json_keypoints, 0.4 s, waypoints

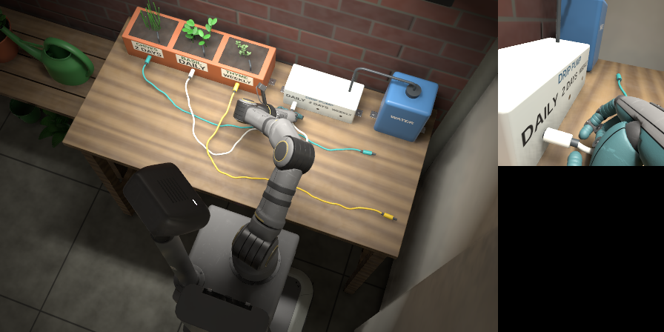R 567 57 878, 61 -6 -79, -8 -100 1, 10, tips 14 24 90, 15 55 92, 6 38 55. Base. Camera -299 -132 2570, 35 14 -93, 34 -94 -1
{"arm": {"points": [494.4, 63.6, 973.1, 568.2, 71.7, 877.7, 565.9, 42.3, 878.0], "thumb": [13.5, 24.0, 90.2], "index": [14.5, 54.7, 91.8], "middle": [5.5, 37.5, 54.7]}, "base": [0.0, 0.0, 0.000]}

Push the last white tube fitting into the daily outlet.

{"arm": {"points": [494.5, 63.8, 973.1, 568.0, 70.7, 877.5, 565.9, 43.4, 877.8], "thumb": [14.5, 26.6, 90.2], "index": [15.1, 52.5, 91.7], "middle": [5.5, 36.7, 61.5]}, "base": [-0.1, -0.1, 0.000]}
